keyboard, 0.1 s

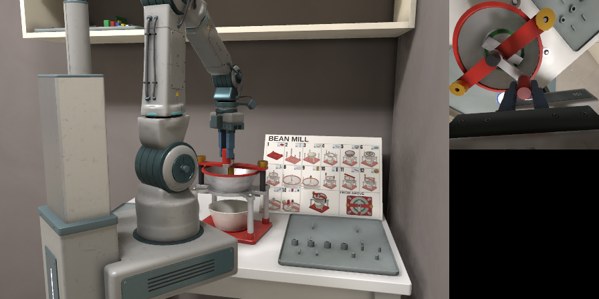R 5 232 1250, 0 100 -4, 57 -3 -82, 24. Base. Camera 495, 0 17 98, 100 0 0

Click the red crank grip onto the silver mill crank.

> a5 w3 e5 x24
